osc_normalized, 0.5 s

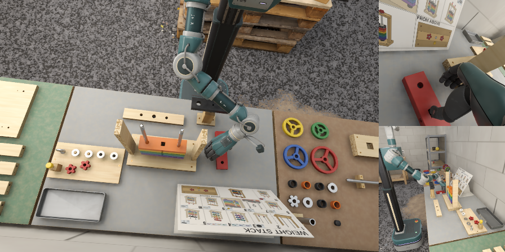R 573 -1 37, 4 -6 -100, 64 -77 7, 54, tips 15 13 124, 21 81 125, 4 81 125, -13 82 122, -28 84 109. Base. Camera 791 -202 933, -35 7 -93, -8 99 10

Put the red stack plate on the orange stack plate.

[0.091, 0.216, -0.033, -0.041, -0.062, 0.321, -0.15, 0.009, -0.011, 0.000, 0.000, 0.000, 0.000, 0.000, 0.000, 0.000, 0.000, 0.000, 0.000, 0.000, 0.000, 0.000, 0.000, -0.001, -0.002]
